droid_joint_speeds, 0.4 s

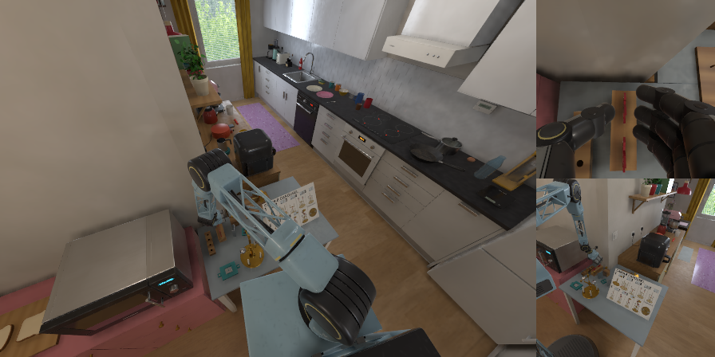R joints -31 74 5 92 59 -22 51, 721 377 143, 48 1 -88, 14 -99 6, 25, tips 0 -26 175, 30 22 177, 0 22 178, -30 22 177. Torso joints 886. Base. Camera 17 184 1237, 66 -17 -73, -25 -97 0

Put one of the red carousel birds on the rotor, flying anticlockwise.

[0.01, 0.08, 0.01, -0.07, -0.03, 0.00, 0.01, 0.88, 0.000, 0.008, -0.001, 0.000, -0.014, 0.000, 0.000, -0.014, -0.001, 0.000, -0.014, 0.000, 0.000, 0.000, 0.000, 0.000]
